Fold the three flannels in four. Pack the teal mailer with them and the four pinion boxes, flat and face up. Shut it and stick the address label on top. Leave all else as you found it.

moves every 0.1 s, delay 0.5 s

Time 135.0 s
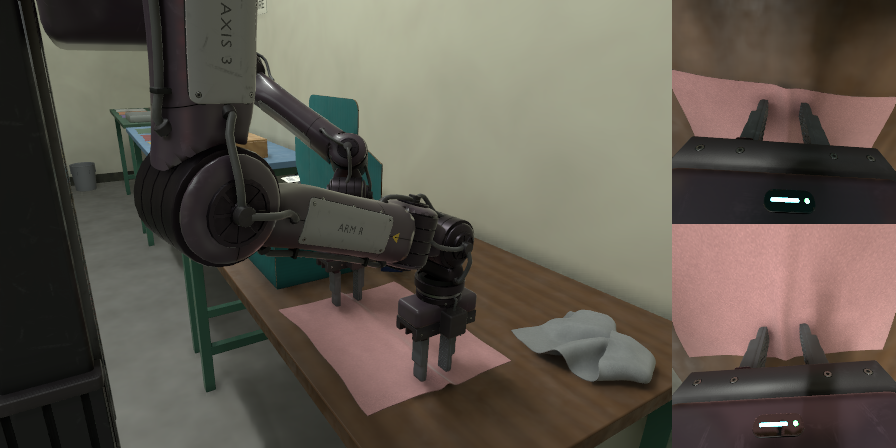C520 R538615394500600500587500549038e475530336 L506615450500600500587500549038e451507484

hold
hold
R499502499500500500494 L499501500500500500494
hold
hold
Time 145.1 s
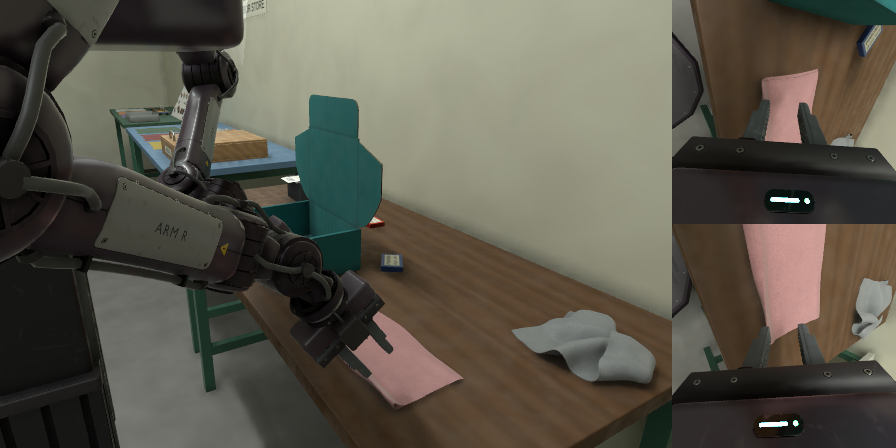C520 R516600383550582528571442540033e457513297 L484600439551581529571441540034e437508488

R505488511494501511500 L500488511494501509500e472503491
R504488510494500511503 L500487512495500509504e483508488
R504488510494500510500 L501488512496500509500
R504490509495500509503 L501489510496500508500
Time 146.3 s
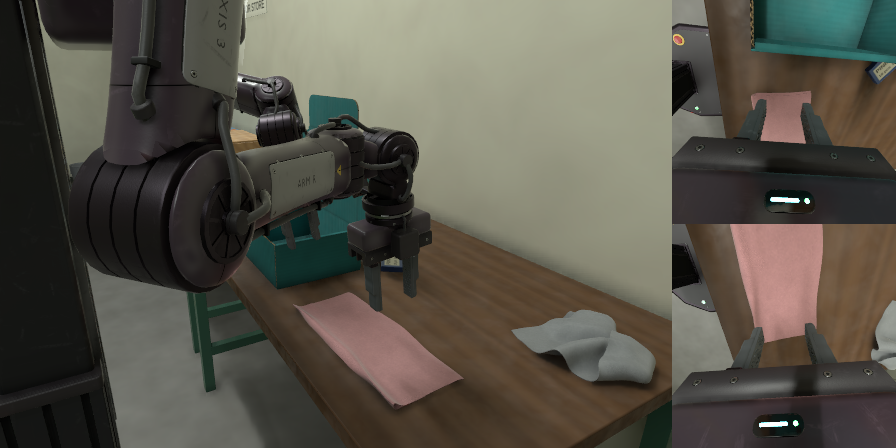C520 R522586397508600505587491549050e474527319 L486586454516598508586482549042e410503491

hold
R499501500500498500500
R498502501500495500500
R498502502500492500500
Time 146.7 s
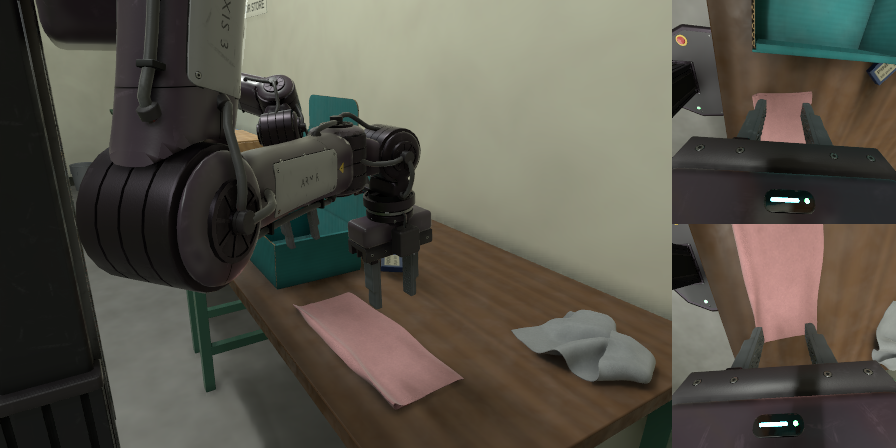C520 R522585397508600504587491549050e475527319 L485585454516598508586482549042e411504490

R498503503499491500503
R498504504499490500500
R497504504500488500504
R497504504500487501500
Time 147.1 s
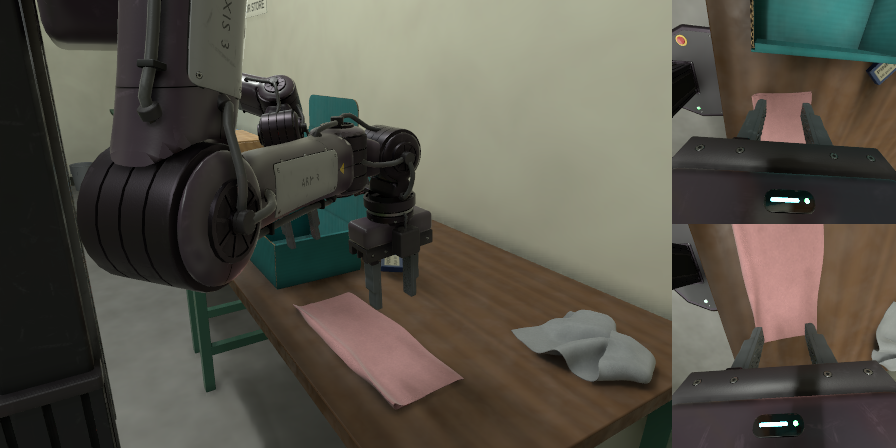C520 R522586398508600504586491550050e475527319 L486586454515598508586482548042e411504490

R496505505499487501500
R496505506499486500500
R497505506499485500500
R497505506499484500500
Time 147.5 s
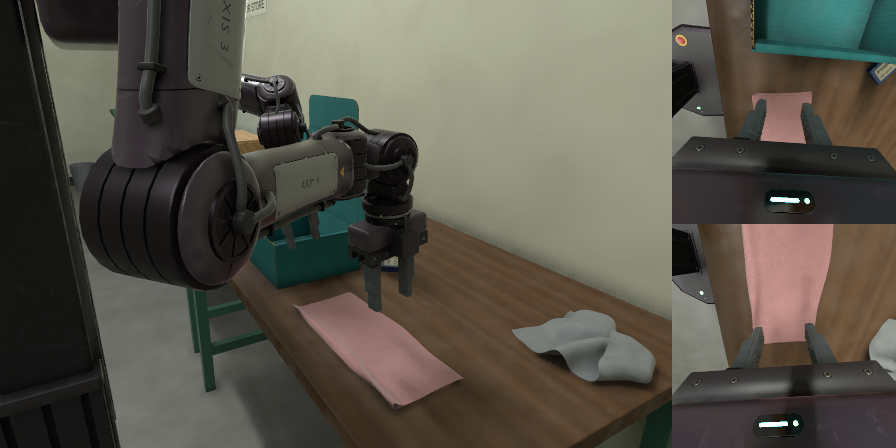C520 R522587399507600504579492561050e475527320 L486586454516598508586482548042e411504490

R496505506500483500503
R496506507500483501500
R496506506499483501500
R496506506499483500500
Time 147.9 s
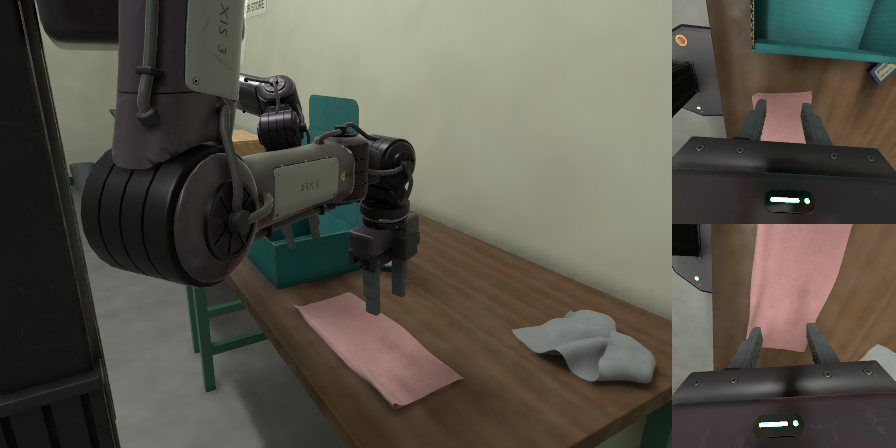C520 R520590402505600504564494576054e474528322 L485586454516598508586482548042e411504490

R496507506499483500500
R496507507499484501500
R496507507499484501503
R497507506500484500500
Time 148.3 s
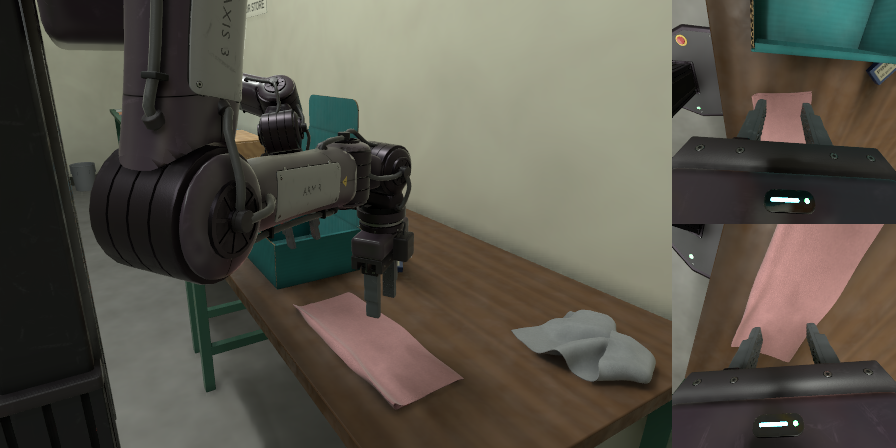C520 R519593405503600504543495590057e474528325 L486586454516598508586482548042e411504490

R497507505500484500500
R497507505499485500500
R497507505499486500500
R496507504500487501500
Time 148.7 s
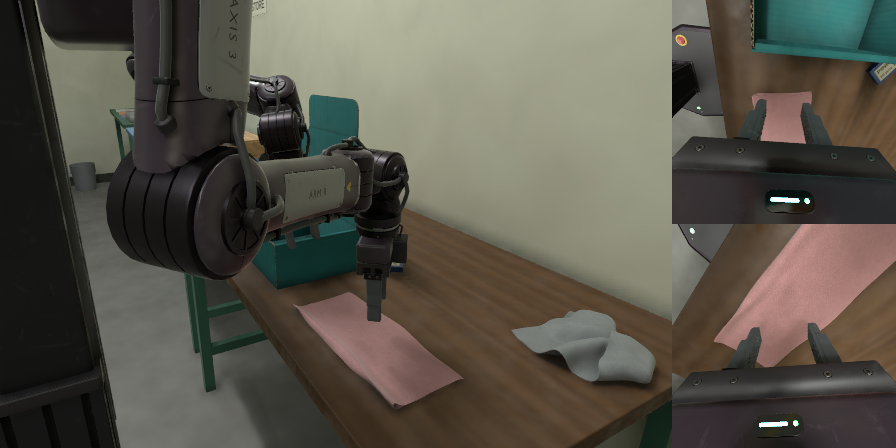C520 R517596409502600503518497598057e475529328 L486586454516598508586482548042e411504490

R497507504500487501503
R498507503499488500500
R498507502499490500504
R498507502500492500500
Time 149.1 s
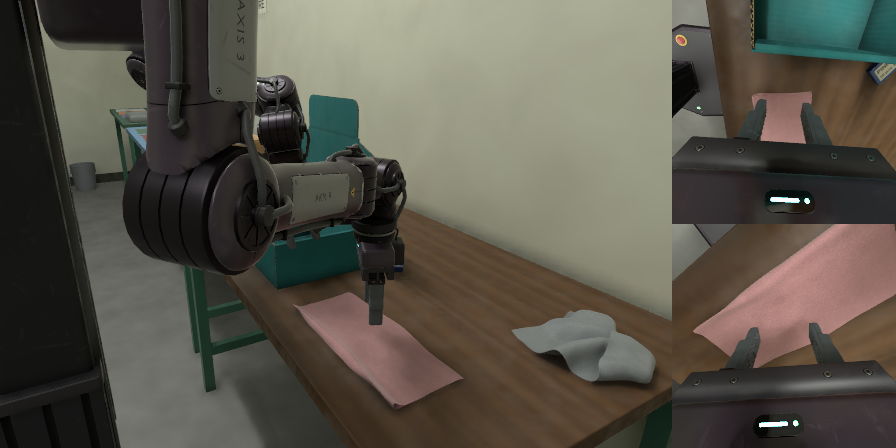C520 R516599412501600502493498600060e477529330 L485586454516598508586482548042e411504490

R498507502500493500500
R499508500500494500500
R499509500500495500500
R499509500500495500500
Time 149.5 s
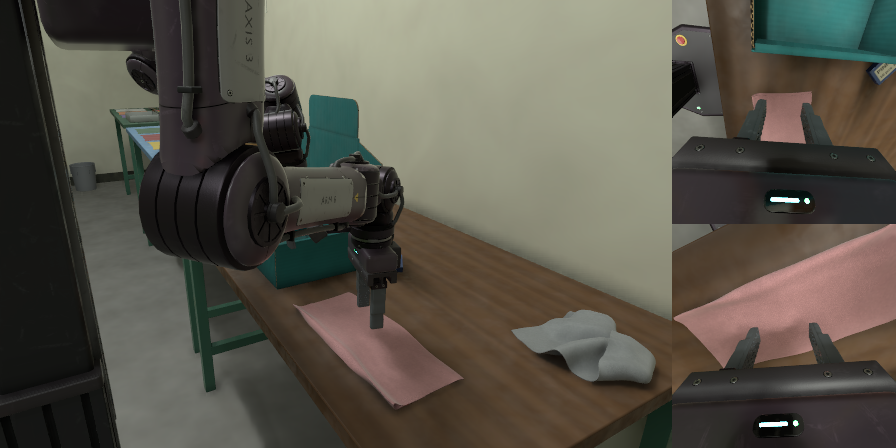C520 R515603414500600500474500596063e479530333 L485586454516598508586482548042e411504490

R499509500500495500500
R499510500501496500500
R499510500501497500500
R499509500500497500500
